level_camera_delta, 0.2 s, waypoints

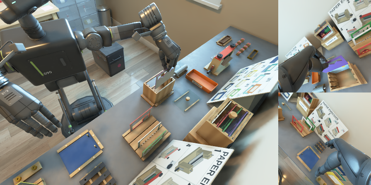R -291 404 200, 0 100 0, 85 0 -52, 96, tips 15 -12 123, 21 106 124, 4 106 125, -13 107 122, -28 104 102. L 131 442 465, 10 99 -3, -73 9 68, 0, tips 15 -41 125, 16 -54 126, 6 -44 67, -10 -41 60, -22 -41 54. Base. Camera 675, 1 80 60, 100 -1 0

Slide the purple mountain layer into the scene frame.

R499500499 L503508506502499499501t500493498i501507498m500500500r500500500l500500500
